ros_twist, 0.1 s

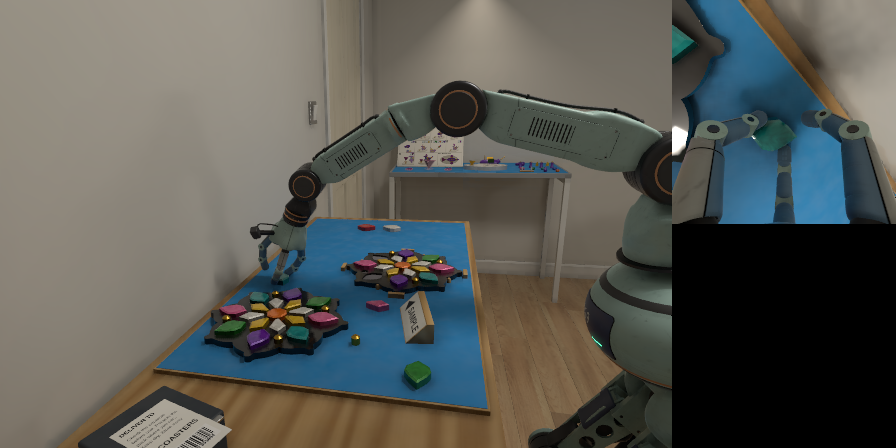R 745 -58 35, 40 -10 -91, 24 -95 21, 47, tips 0 -31 147, 27 15 147, -28 17 147. Base. Camera 349 897 433, 24 -93 -26, -97 -24 -3

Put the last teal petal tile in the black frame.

twist: {linear: {x: 0.000, y: 0.000, z: 0.000}, angular: {x: 0.00, y: 0.00, z: 0.00}}
gripper: {position: 0.030}
thumb: {thumb_x: 0.000, thumb_y: 0.016, thumb_z: 0.001}
index: {index_x: 0.000, index_y: 0.000, index_z: 0.000}
middle: {middle_x: 0.014, middle_y: -0.009, middle_z: 0.001}
cmd_vel: {linear: {x: 0.000, y: 0.000}, angular: {z: 0.00}}
